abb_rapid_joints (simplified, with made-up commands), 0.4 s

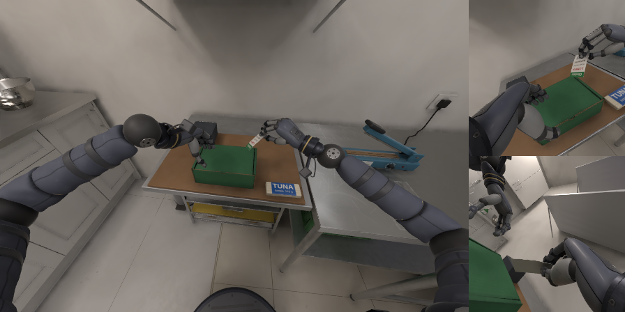R joints 38 55 -40 109 119 -10 -61, 595 -140 997, 64 57 -52, 28 46 84, 0, tips 15 41 123, 20 52 125, 5 53 124, -12 49 122, -27 50 110. L joints 70 44 -61 117 61 -67 59, 529 62 971, 0 -38 -92, -95 28 -11, 65, tips 15 -6 125, 21 -87 126, 4 -87 125, -13 -87 122, -27 -90 109. Torso joints 612. Base. Head -3 43. Camera 133 -5 1328, 73 -4 -68, -6 -100 0
T_ROB_R: MoveAbsJ [37.6,55.1,-40.5,109.3,119.1,-9.9,-60.8], v10, fine, tool0;
T_ROB_R: g_MoveTo 0.0;
T_ROB_R: Set_thumb [15.4,41.2,122.9];
T_ROB_R: Set_index [20.3,51.6,124.7];
T_ROB_R: Set_middle [4.7,53.4,124.2];
T_ROB_R: Set_ring [-12.1,48.8,121.8];
T_ROB_R: Set_little [-27.3,49.9,109.6];
T_ROB_L: MoveAbsJ [69.8,44.4,-61.2,117.3,60.6,-66.6,58.8], v10, fine, tool0;
T_ROB_L: g_MoveTo 65.3;
T_ROB_L: Set_thumb [15.2,-6.5,124.8];
T_ROB_L: Set_index [21.1,-86.7,125.6];
T_ROB_L: Set_middle [4.3,-86.8,125.4];
T_ROB_L: Set_ring [-12.9,-86.8,122.0];
T_ROB_L: Set_little [-27.2,-89.5,109.1];
Set_torso [611.6];
Set_base [0.0,0.0,0.0];
Set_head [-3.5,43.0];

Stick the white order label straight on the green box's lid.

T_ROB_R: MoveAbsJ [58.6,54.5,-73.4,115.4,126.1,17.9,-78.6], v400, fine, tool0;
T_ROB_R: Set_thumb [16.8,50.0,119.8];
T_ROB_R: Set_index [20.0,44.1,121.7];
T_ROB_R: Set_middle [4.4,50.0,122.6];
T_ROB_R: Set_ring [-12.1,49.7,121.8];
T_ROB_R: Set_little [-27.2,49.9,109.5];
T_ROB_L: MoveAbsJ [75.1,42.4,-64.1,106.7,71.3,-69.5,33.9], v150, fine, tool0;
T_ROB_L: g_MoveTo 65.4;
T_ROB_L: Set_thumb [15.3,-6.3,124.8];
T_ROB_L: Set_index [21.0,-86.6,125.8];
T_ROB_L: Set_middle [4.3,-87.0,125.4];
T_ROB_L: Set_ring [-12.8,-86.4,122.0];
T_ROB_L: Set_little [-27.2,-90.1,108.5];
